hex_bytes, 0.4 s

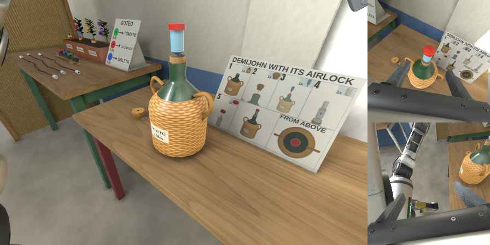R 83 -12 70, -72 61 33, 42 0 91, 110. L -57 -28 410, 29 65 70, 92 0 -39, 80. Base. Camera 431, 0 56 83, 100 0 0

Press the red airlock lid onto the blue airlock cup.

done
